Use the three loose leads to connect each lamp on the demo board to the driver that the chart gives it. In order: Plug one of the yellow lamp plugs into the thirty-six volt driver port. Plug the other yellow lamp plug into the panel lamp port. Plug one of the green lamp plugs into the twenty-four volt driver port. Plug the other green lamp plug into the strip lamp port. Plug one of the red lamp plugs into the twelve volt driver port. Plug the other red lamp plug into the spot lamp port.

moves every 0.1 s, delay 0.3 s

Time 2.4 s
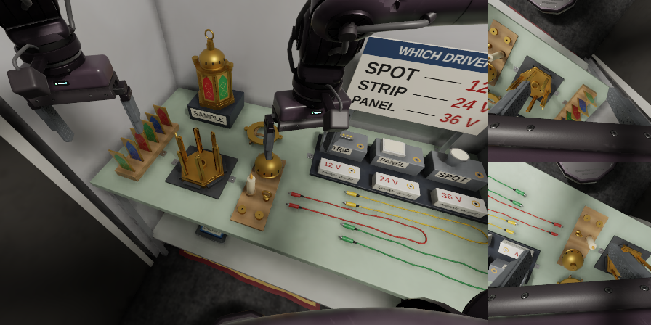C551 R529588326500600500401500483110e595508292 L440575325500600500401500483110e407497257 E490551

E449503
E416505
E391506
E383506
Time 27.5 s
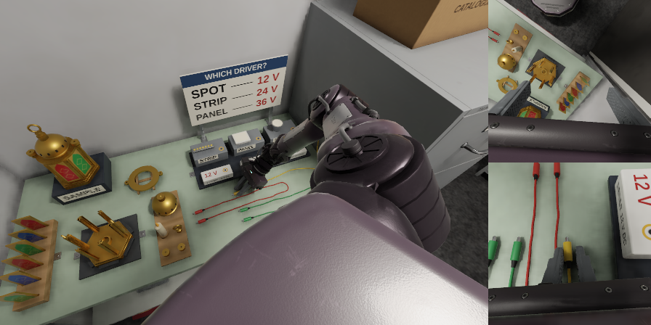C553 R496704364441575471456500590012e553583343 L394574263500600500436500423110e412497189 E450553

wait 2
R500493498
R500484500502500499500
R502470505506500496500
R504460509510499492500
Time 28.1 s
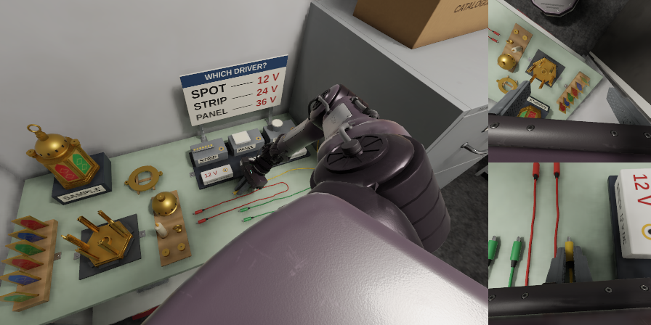C554 R496704364441575471456500590011e553582343 L394574263500600500436500423110e412497189 E450553

R506460513516497488500
R509466517521495484500
R511473523523495481500
R511479528523495479500
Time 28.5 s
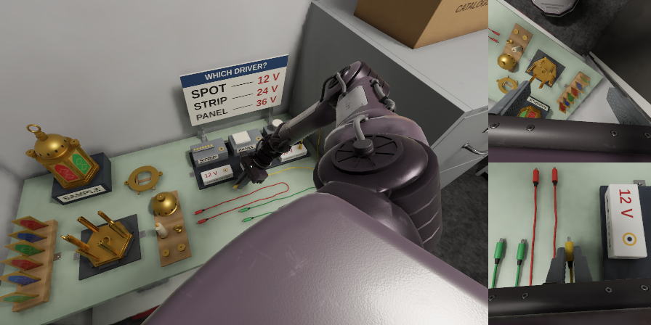C554 R497690367448583481456493589011e562565345 L394574263500600500436500423110e413497188 E450553

R512484531522494478500
R513488533522494477500
R513493534521494475500
R513495534520494475500
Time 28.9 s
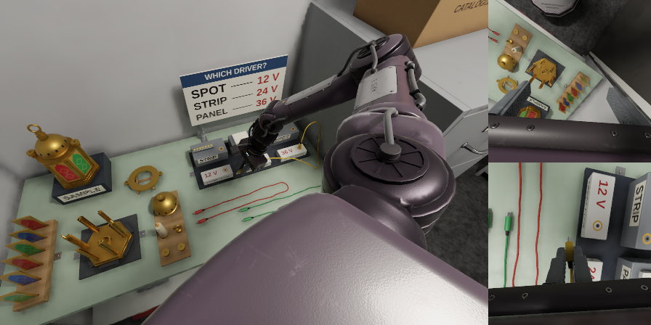C554 R501680378474596508445478580011e565559346 L394574263500600500436500423110e412497189 E450553

R513497535519495474500
R514498535518496473500e445511509
R514499534517496473500e439515505
R513500535515496474500e439524498
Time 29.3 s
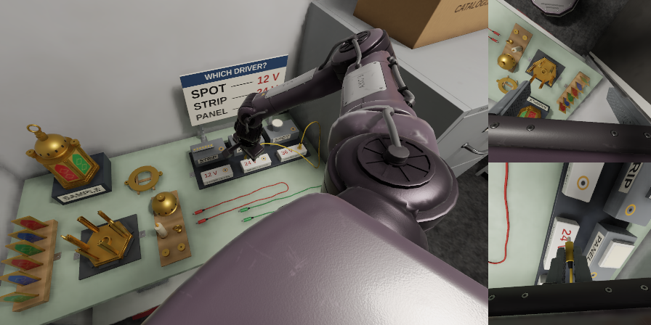C554 R508677395511591539428480566011e551560350 L394574263500600500436500423110e413497189 E450553

R513501537512497477500
R514502536509499483500
R512505530506499491500
R510506523
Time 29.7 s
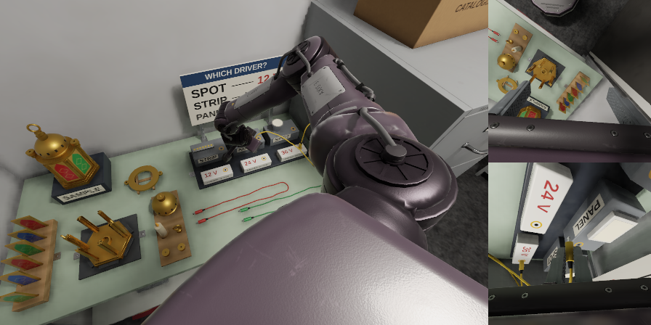C554 R514678409537573557420494559011e529568349 L394574263500600500436500423110e413497188 E450553

R506505514
R503503506500500500500
R501501501
R500499499
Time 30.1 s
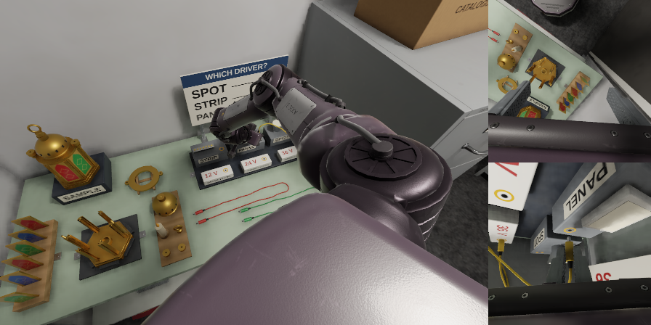C554 R519680422545564562419500559011e522576346 L394575263500600500436500423110e413497188 E450553

hold
hold
R501500497
R501501496
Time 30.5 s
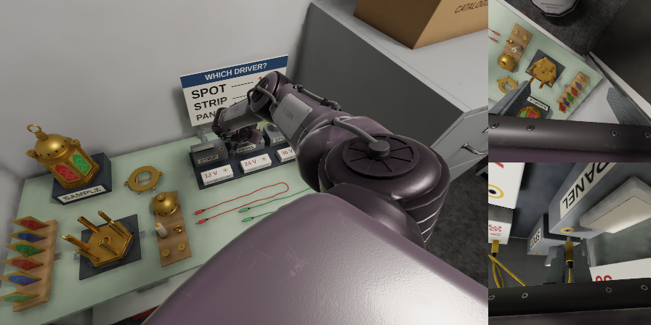C554 R519681423545564562419500558011e521577346 L394575263500600500436500423110e413497188 E450553

R500504496
R500506497
R500507497
R500506497
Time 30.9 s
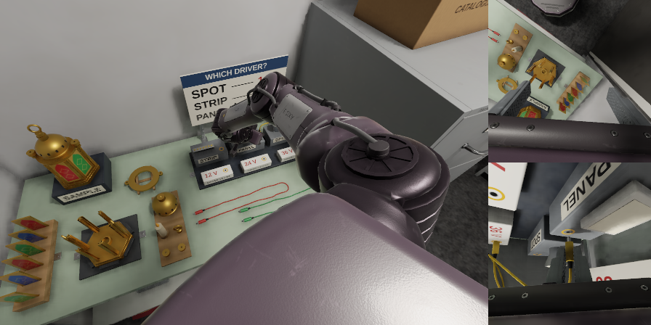C554 R519682423545564562419500559011e520579345 L394575263500600500436500423110e413497188 E450553

R500507497
R500509497
R500510497
R500510497
